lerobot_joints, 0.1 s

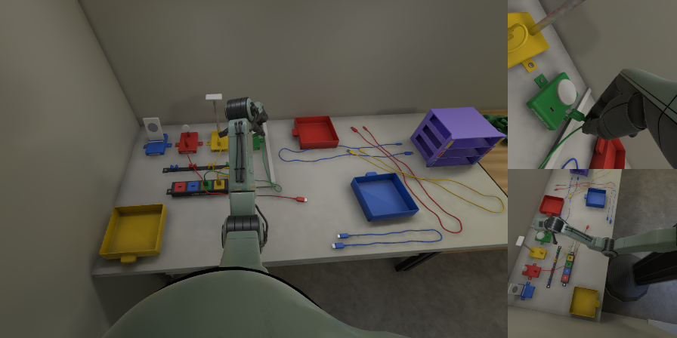R joints 15 35 85 -18 -77 -19, 756 -255 86, -4 -47 -88, 99 -14 4, 0, tips 20 49 150, 23 63 151, 8 54 76, -14 52 67. Torso joints 547. Base. Head -17 51. Camera 103 -22 720, 59 -18 -78, -29 -96 0
{"j1.pos": 14.6, "j2.pos": 35.4, "j3.pos": 85.5, "j4.pos": -18.1, "j5.pos": -77.3, "j6.pos": -18.5, "grip.pos": 0, "thumb_x.pos": 20.0, "thumb_y.pos": 48.9, "thumb_z.pos": 149.8, "index_x.pos": 22.5, "index_y.pos": 63.2, "index_z.pos": 150.7, "middle_x.pos": 8.2, "middle_y.pos": 53.8, "middle_z.pos": 76.2, "ring_x.pos": -13.6, "ring_y.pos": 51.6, "ring_z.pos": 67.4, "t1.pos": 546.5, "forward.pos": 0.0, "left.pos": 0.0, "turn_left.pos": 0.0, "pan.pos": -17.1, "tilt.pos": 51.5}

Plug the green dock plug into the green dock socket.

{"j1.pos": 14.7, "j2.pos": 32.5, "j3.pos": 91.1, "j4.pos": -17.9, "j5.pos": -79.9, "j6.pos": -19.4, "grip.pos": 0, "thumb_x.pos": 20.8, "thumb_y.pos": 63.0, "thumb_z.pos": 145.3, "index_x.pos": 24.5, "index_y.pos": 50.2, "index_z.pos": 145.7, "middle_x.pos": 8.2, "middle_y.pos": 53.9, "middle_z.pos": 76.4, "ring_x.pos": -13.7, "ring_y.pos": 51.6, "ring_z.pos": 67.2, "t1.pos": 546.5, "forward.pos": 0.1, "left.pos": 0.0, "turn_left.pos": 0.0, "pan.pos": -16.9, "tilt.pos": 51.5}
